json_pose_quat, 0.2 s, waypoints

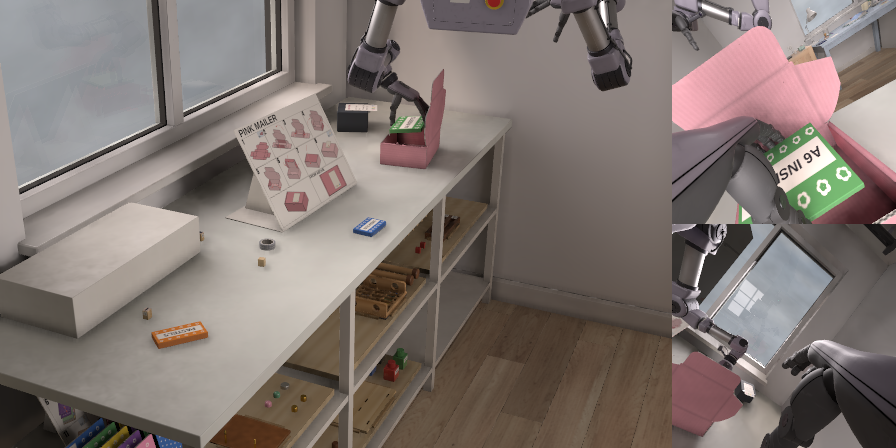R 478 -142 1216, 10 56 -82, 14 81 57, 96, tips 15 -12 123, 26 106 124, 5 107 126, -16 107 121, -40 102 103. L 374 249 897, -8 -12 -99, 1 99 -12, 96, tips 16 7 123, 26 -107 123, 5 -108 124, -16 -107 122, -39 -101 104. Base. Camera -2427 -318 1793, 88 25 -41, 28 -96 1
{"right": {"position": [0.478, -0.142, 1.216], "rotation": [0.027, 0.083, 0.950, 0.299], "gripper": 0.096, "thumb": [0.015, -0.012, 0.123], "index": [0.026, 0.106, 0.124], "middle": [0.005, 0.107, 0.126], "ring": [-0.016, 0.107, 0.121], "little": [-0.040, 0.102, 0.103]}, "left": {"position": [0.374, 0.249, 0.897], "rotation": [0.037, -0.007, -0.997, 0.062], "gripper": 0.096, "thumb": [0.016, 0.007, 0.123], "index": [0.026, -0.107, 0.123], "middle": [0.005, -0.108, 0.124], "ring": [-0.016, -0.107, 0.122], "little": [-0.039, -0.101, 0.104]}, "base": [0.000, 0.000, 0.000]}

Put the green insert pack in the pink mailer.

{"right": {"position": [0.478, -0.141, 1.216], "rotation": [0.027, 0.083, 0.950, 0.300], "index": [0.025, 0.106, 0.125], "ring": [-0.016, 0.106, 0.121], "little": [-0.040, 0.102, 0.104]}, "left": {"position": [0.375, 0.242, 0.861], "rotation": [0.033, -0.007, -0.997, 0.069], "gripper": 0.085, "thumb": [0.018, -0.029, 0.124], "index": [0.027, -0.086, 0.127], "middle": [0.005, -0.097, 0.125], "ring": [-0.019, -0.099, 0.124], "little": [-0.040, -0.102, 0.104]}}
